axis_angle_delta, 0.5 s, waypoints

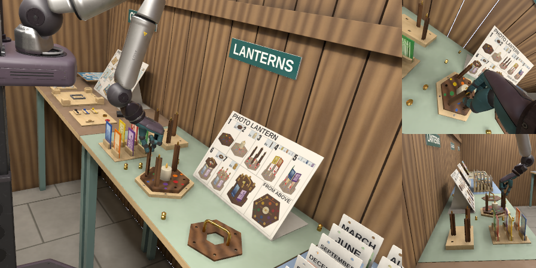R 387 -137 139, 6 0 -100, 100 -4 6, 0, tips 15 36 124, 17 54 126, 6 43 69, -10 40 61, -20 37 57. Base. Camera -48 -1111 646, 51 78 -37, 86 -48 16

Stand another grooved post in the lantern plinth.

position: 0.0 0.0 -1.1; rotation: 0.28 0.57 0.77 0.6; thumb: 0.2 1.8 -0.6; index: 0.2 -1.8 -0.8; middle: 0.0 0.0 0.0; ring: 0.0 0.0 -0.1; little: 0.1 0.0 0.0
base: 0.0 0.0 0.0
